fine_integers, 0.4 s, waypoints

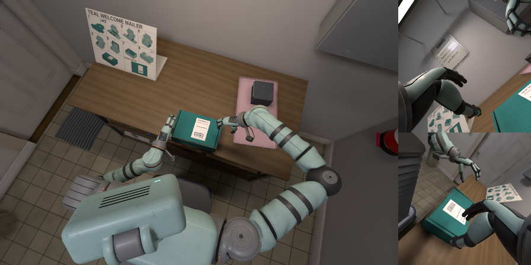R 452 -123 990, -9 1 -100, 9 100 0, 52, tips 13 7 104, 18 71 105, 3 72 105. L 409 121 981, 80 -5 -60, -60 0 -80, 60, tips 12 -3 105, 18 -75 106, 3 -75 105. Base. Camera 134 -80 1797, 31 8 -95, 30 -95 1
45153,-12251,98955,-1413,-30524,-23,5176,1283,713,10449,1754,7121,10528,325,7177,10519,40852,12146,98102,-16606,16967,-8760,6007,1234,-263,10480,1789,-7517,10578,334,-7542,10527,0,0,0

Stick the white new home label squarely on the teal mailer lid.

45132,-12264,98939,-1413,-30528,-21,5228,1314,675,10445,1749,7143,10528,330,7199,10522,40439,12053,98334,-16610,16969,-8761,6030,1240,-258,10480,1784,-7539,10577,339,-7564,10528,0,-1,0
